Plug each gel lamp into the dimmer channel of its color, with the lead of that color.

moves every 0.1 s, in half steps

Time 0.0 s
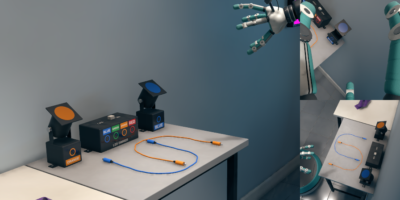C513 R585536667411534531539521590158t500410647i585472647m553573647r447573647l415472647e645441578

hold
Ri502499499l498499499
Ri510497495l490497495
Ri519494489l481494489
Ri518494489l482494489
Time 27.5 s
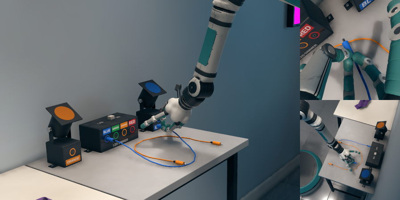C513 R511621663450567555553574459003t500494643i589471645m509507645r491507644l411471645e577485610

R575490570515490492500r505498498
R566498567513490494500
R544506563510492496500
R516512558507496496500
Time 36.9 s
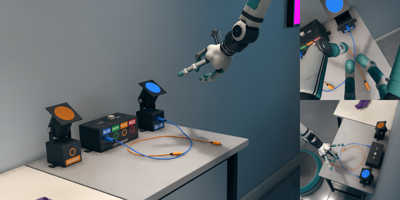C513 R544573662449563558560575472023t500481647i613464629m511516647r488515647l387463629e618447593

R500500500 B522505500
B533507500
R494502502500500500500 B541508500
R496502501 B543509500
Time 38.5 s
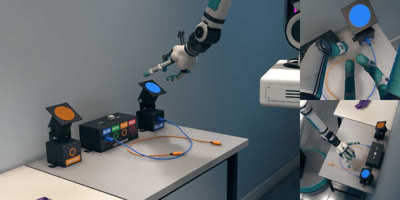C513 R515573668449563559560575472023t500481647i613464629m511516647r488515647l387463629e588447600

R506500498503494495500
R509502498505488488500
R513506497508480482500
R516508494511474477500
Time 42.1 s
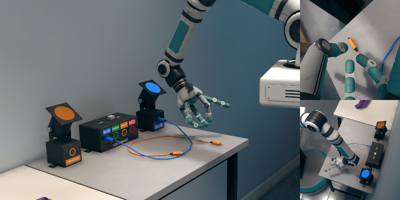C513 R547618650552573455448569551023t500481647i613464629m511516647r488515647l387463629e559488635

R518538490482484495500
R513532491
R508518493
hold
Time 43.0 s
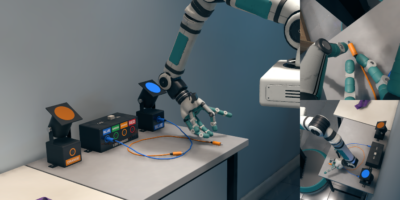C513 R552626648556569455446572543023t500481647i613464629m511516647r488515647l387463629e556497637

R513526497
R507524499
R504522499
R502514499
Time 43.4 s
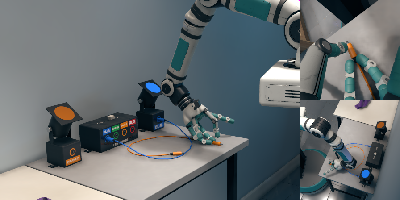C513 R553632647557569455446572543022t500481647i613464629m511516646r488515647l387463629e555501639

hold
Rm501502501r500502500
Rr500503501
Rt500502500m500501501r502501501
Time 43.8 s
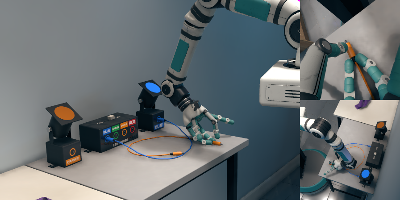C513 R553632647556569455446572543020t500481647i613464629m511513646r488513646l387463629e555501639

R503500500t500503499i499500501m499501500r502500500
R501500502t500506497i496501504m498498499r504498498l504502504
R501502502t500508496i494502505m495495497r505495497l506502505
R500502500t500505498i494502505m497498499r503497498l506502505
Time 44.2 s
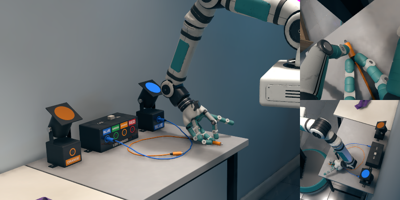C513 R553633648556569455446572543013t500486644i610464632m510511645r491511645l390464632e555502639

R500502500t500504498i494502505m496497498r503497498l506502505
R500500500t500503499i494502505r504498498l506502505
R498500501i494502505m496498498r504498498l506502505
R498498501i494502504l506502504
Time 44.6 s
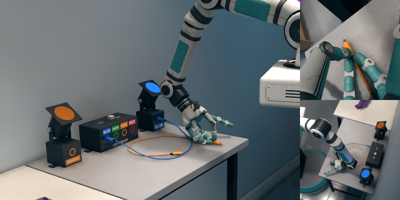C513 R553633648557569455446572543007t500491643i603467637m509509644r491509644l397467637e555503639

R500492500i495502504l506502504
R503486500l506502504
R503480500i496501502r504498499l507502504
R502478499i499500500
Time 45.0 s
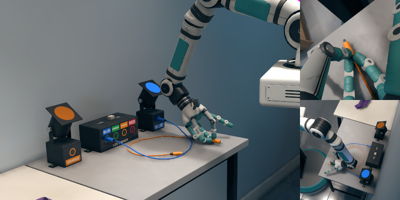C513 R553631648557569455446572543006t500492643i599468641m509509644r491508644l404469642e555501639

R502476499t500501500i501499499
R502476499l503501501
Rm496498499l503501501
R502494499i504499497r504498498l503501501
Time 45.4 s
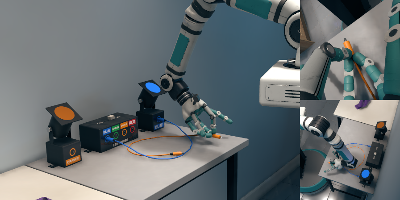C513 R552627648557569455446572543005t500492642i596469642m509508644r491508645l409470644e556497638

Rt500501500m495498499l502501501
Rr505498498
hold
Rt500501500m495498498
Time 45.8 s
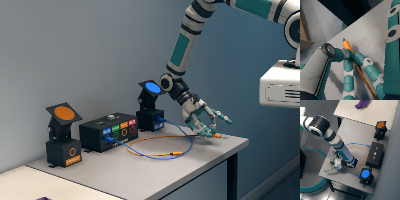C513 R552626648557569455446572543004t500493642i595469643m509507645r491507645l411471645e556497638

Rr505498498
hold
hold
R497498497501494502500t500501500r506498498
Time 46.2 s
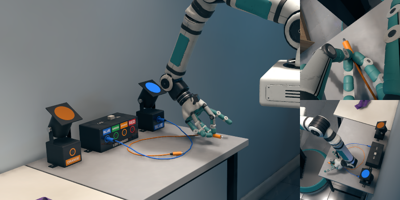C513 R552627648557569455446572543003t500494643i595469643m509507645r491507645l411471645e556497638

R492496494503486500500
R484492488504478502500m495498498
R474490483504470502500
R470488478506464500500t500501499
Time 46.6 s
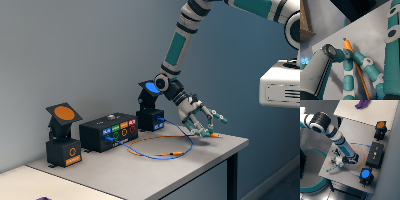C513 R549625646562571466439571536003t500494643i595469643m509507645r491506645l411471645e552495632

R468488475507460499500r506498497
R465488475507456502500
R465488475505456503500m494498498
R465486475506456500500
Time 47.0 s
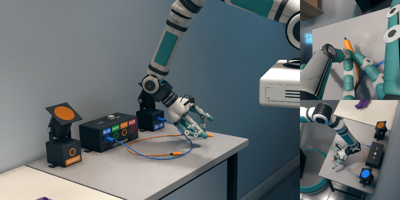C513 R541623642569572490430569518002t500494642i595469643m509507645r491506645l411471645e545492620

R465488475506456500500
R465488475504456502500r506498498
R466488476504456502500
R465488475504456502500
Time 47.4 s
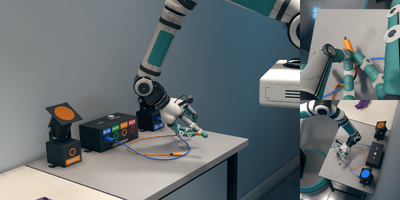C513 R533621637567572516427568497002t500494642i595469643m509507645r491506645l411471645e541488608

R464490473504456502500
R462490475504456502500
R465490475504456499500
R464492473503456500500
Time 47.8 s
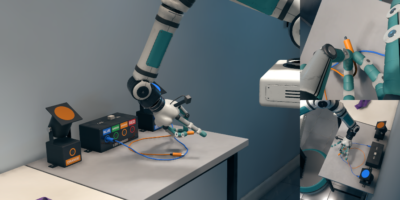C513 R524619632558572539432569475002t500494642i595469643m509506645r491506645l411471645e539486596

R462492475503458500500
R462492475503456500500
R461492473503456500500
R459492472502456499500
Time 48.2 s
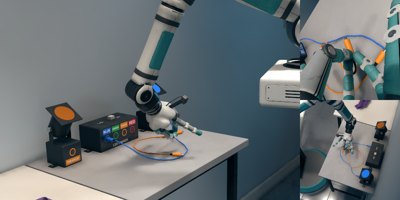C513 R515617627542570557443570456002t500494642i595469643m509506645r491506645l411471645e538484586

R459494472502456499500
R458496470502456499500
R457496472502456499500
R457494472502456499500
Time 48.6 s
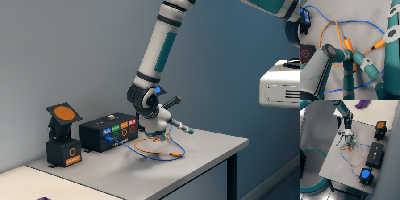C513 R505617620522569569462571441002t500494642i595469643m509506645r491506645l411471645e539483578

R454494471502456499500
R452496470503456497500
R451498468503456497500
R451498468502456499500
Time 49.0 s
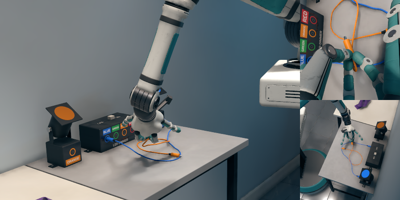C513 R493616614499567574485573433002t500494642i595469643m509506645r492506645l411471645e539483572

R448500468502456499500
R447500470503456497500
R444502467503456497500
R443502465503456497500
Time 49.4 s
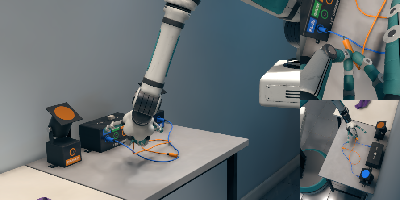C513 R480617606477566571509574434001t500494642i595469643m508506645r492506645l411471645e539483568

R443504465503456497500
R443508465502454496500
R440510465503456497500
R437510465506456498500
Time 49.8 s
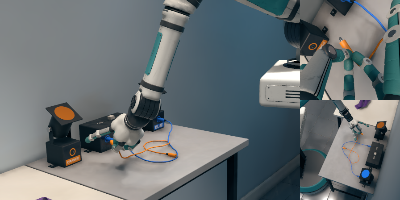C513 R466619598457566562532575442001t500494642i595469643m508506645r492506645l411471645e538486567

R437510465506458498500
R439510476505462496500
R438510490503470497500
R441512509503480500500
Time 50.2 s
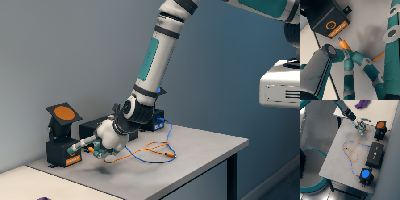C513 R452621592443565550549576457001t500494642i595469643m508506645r492506645l411471645e535491568

R444512525501488502500
R457510530
R470506526
R485502516
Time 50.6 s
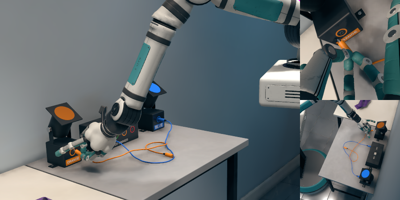C513 R441624597441565548550576460001t500494642i595469643m508506645r492506645l411471645e532497572

Rt500499501m497500499r504499498
Rt500497502i506498496m498502500r503501499l498499499
Ri508497495l495498497
Ri509497494l493498496
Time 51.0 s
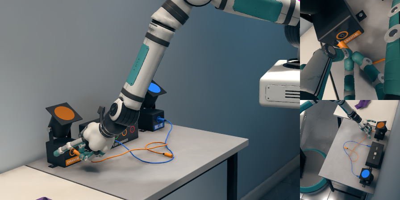C513 R441624598440564548550576460004t500492644i597468642m508507645r492508646l409471644e532497573

Rt500500501m497500499r503499499l494498497
R503496503t500501499i503499498r503498498l497499499
Rt500502499i499500500m496499499r504497498l501500501
Rt500503498i498501501m496498498r504496497l504501502
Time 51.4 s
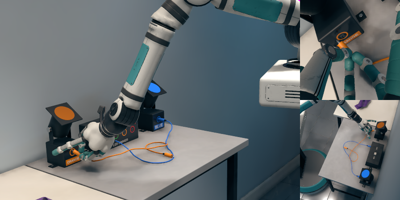C513 R441624598440564548550576460003t500493644i603467638m508507645r492508646l404469642e532497573

R504498502i498501502m495498498r505496497l504501502
Rt500503498i494502504m495498497l504501502
Rt500502499i494502504r505496497l504501502
Ri496501502
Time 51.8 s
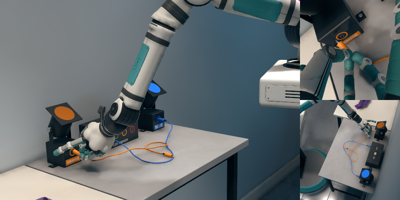C513 R441624598440564548550576460001t500494643i598468641m508506644r492507646l408470644e532497573

Rt500501500i498501501m496500499r504497498
R507498496t500498501i499500500m497502500r503500499l499500500
R518498487l497499498
R531498478i499500500m497501499r503499498l496499498
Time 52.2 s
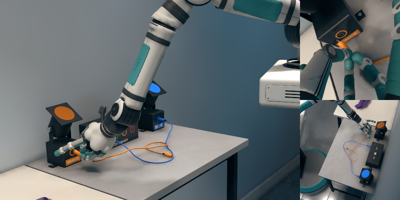C513 R442624597440564548550576460003t500493644i595469642m508507645r492508646l409470644e532496572

R540500470t500501500i498501501m497500499r504498498l498499499
R537500473t500502499i497501501m496499498r504497497l501500500
R522500486t500503498i496501502m496498498l503501501
Rm495498498r505496497
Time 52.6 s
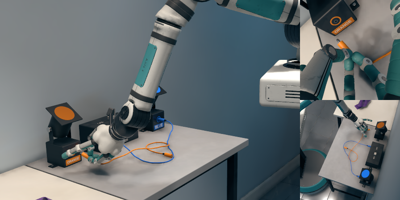C513 R449625592440564548550577460002t500494643i592470643m508506645r492507645l409470644e534494568

Ri497501501m495498498l502501501
R503498500i498501501
R507500496
R518508490
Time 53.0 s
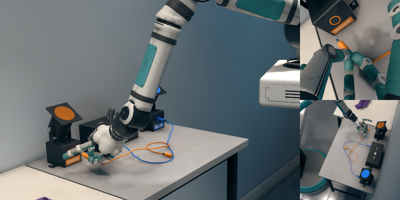C513 R449625591440564548550576460001t500494643i589471645m508506645r492507646l410471645e534494568

R527518482
R530526479
R525528480
R521524487
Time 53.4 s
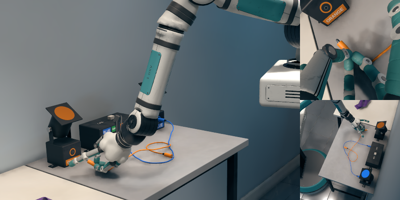C513 R454630587440564548550576460001t500494643i589471645m508505644r492507646l411471645e533497565

R516516491i501500500
Rt500497501i508497496m498503500r502501499l492498496
R503498500t500490502i516495491m502508501r498506500l487496492
R500494503t500487503i518494488m504511502r496509501l483494489
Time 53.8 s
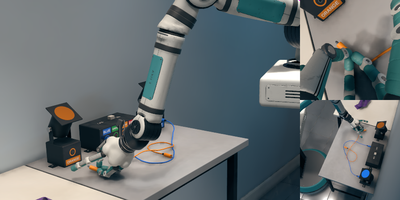C513 R456633586440564548550577460004t500491644i596469642m508506644r492509646l405469642e533498564

R500494503i516495488m504511503r496508501l486495491
R500496503i510497491m505511503l490497493
Rt500498501m504510503r498504501l493498494
Rm504509503l496499496
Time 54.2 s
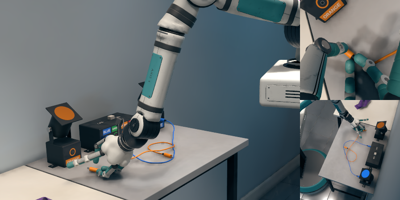C513 R455632586440564548550576460020t500481646i611464630m510512645r489515646l391465633e533498564

R504500502m504509504
Rm504510504r499503501l498499498
Rm505510504r499502501l498499498
R506496500
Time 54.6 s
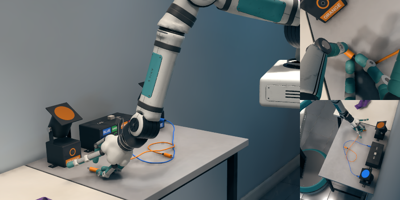C513 R455631586440564548550576460022t500480647i613464629m510514646r489516646l391465633e533497564

R507480499m505510504r499502501l496499496
R510464496r500500501
R515458492m501504502r501499500
R518466490m498495499l498499498
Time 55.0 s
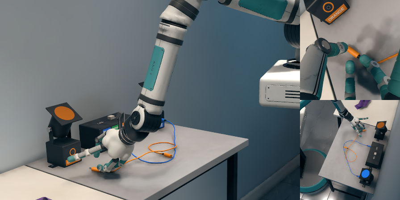C513 R457626585440565548550576460030t500480647i613464629m515523649r488517647l391465633e536492564

R510482494m497493498
R504494499m497493497
Rl496499496
hold
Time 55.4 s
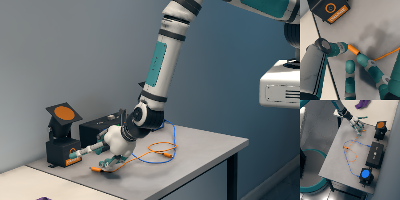C513 R458624584440565548550576460024t500480647i613464629m512516647r489516647l391465633e537490563

R503496503
R504492505500494500500l498499498
R507488505500484500500
R509484508499476498500
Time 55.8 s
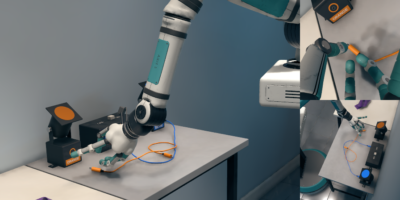C513 R459622585437565543554576464024t500480647i613464629m512516646r489516647l392465633e537488565

R512480511497470497500l496499496
R513478512496466495500
R511484512496464493500
R506498510498470494500
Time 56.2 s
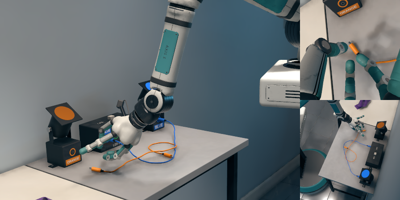C513 R460619587431568525564573477024t500480647i613464629m512516646r489516647l392465633e540481573

R501512510497478497500
R495524507497488497500
R494524505
R497512503
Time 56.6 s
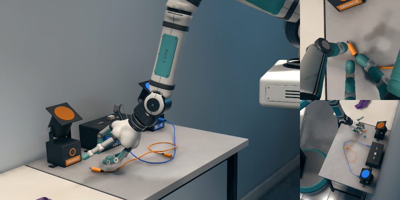C513 R459624588431570519567572481024t500480647i613464629m512516646r489516647l392465633e538484577

hold
hold
R492510499
R485524498501502502500
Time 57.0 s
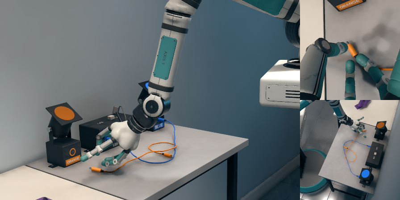C513 R458626588431570519567572481024t500480647i613464629m512516646r489516647l392465633e537485577

R487530498
R494526500500502500500
R498522501
R501518502
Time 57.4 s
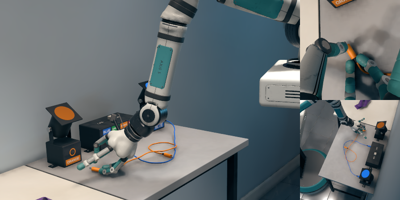C513 R456631587431570521567572480024t500480647i613464629m512516646r489516647l392465633e534491576

R503512500
hold
Rm500502501
Rm500503501r499503501
Rt500502500m499502501r500501501
R504500502t500502499m499501500r501501500
R506500500t500505498i498500502m497499499r502498499l498499498
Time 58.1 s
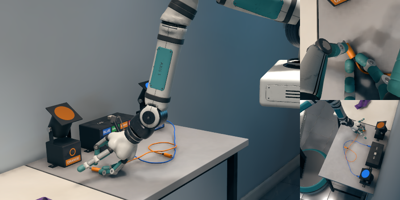C513 R456632587431570521567572480019t500482647i613464629m511513646r489513646l392465633e534493576

R506500500t500508496i495501504m495496497r504495497l501500501
R507500499t500505498i494502505m497498499r503497499l505501504
R507500499t500504498i494502505m497498499r503497498l505502504
R506500500t500503499i494502505m497498499r503498499l505502504
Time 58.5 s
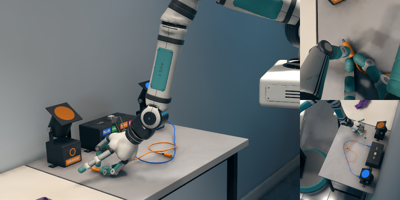C513 R457633587431570521567572480010t500488644i607465633m509510644r492510644l395466636e534493576

Ri494502505l505502503
R504496502t500502499i494502504r503498499l505502503
R504492502i494502504m497499499l504501503
R503486500t500501500i494502504l506502504
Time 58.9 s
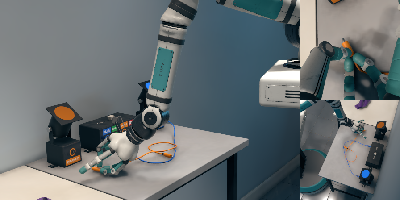C513 R457633587431570520567572480007t500491642i600467639m509509644r492508644l401468640e534492576

R503478500i493502504r503498498
R503476500i493502504l501500501
R503476500i493502504l500500499
R501476502i494502503m497499499l500500499
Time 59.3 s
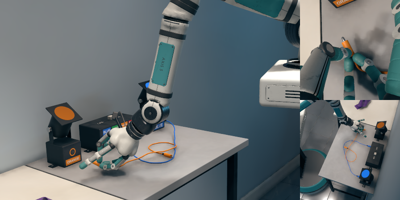C513 R457628587431570521567572480006t500491643i593470643m509509644r492508644l404469642e536489576

R501484502l500500499
Rl504501502
Rl506502503
hold
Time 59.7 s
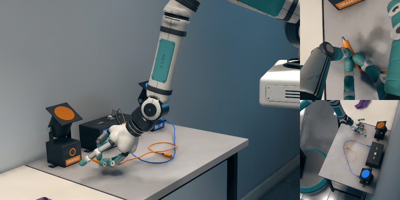C513 R457627587431570521567572480006t500491643i589471645m508509644r492508644l407470643e536487576

hold
R498494501500504503500
R494492502501512504500
R490492504504520505500
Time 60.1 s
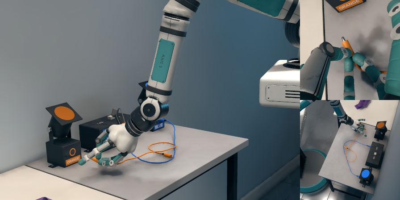C513 R456626587431568523565573478006t500491643i589471645m508509644r492508644l411471645e536488575

R487492503504526505500
R483492505502532506500
R478494506502534506500
R472498514501532504500
